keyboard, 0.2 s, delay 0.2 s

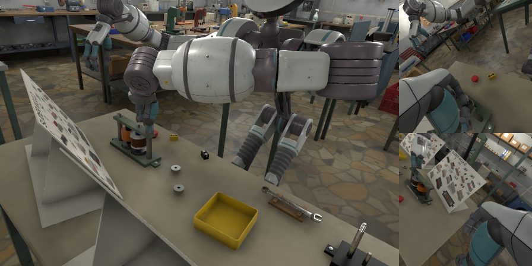R -395 310 1143, 0 100 -1, -37 -1 -93, 51, tips 21 22 153, 30 93 155, 6 94 154. L -136 402 745, 1 100 -2, 36 -2 -93, 0, tips 25 -45 132, 28 -72 135, 8 -56 78. Base. Camera 514, 3 47 88, 100 -7 0

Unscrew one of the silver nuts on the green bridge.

R> x1 L> d1 s1 q16
